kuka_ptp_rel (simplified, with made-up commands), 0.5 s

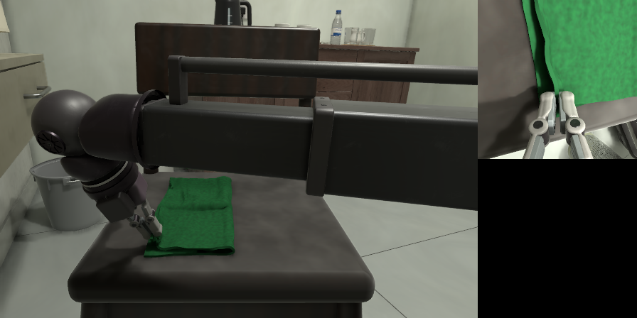R joints -51 143 143 -24 -104 70, 562 508 500, 14 -44 -89, -40 -85 35, 2. Torso joints 173. Camera 135 590 755, 84 -44 -32, -46 -89 3

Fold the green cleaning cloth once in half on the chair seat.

PTP_REL {A1 -2.68, A2 -32.2, A3 -32.2, A4 -11.84, A5 10.09, A6 4.29}
GRIP(0.4)
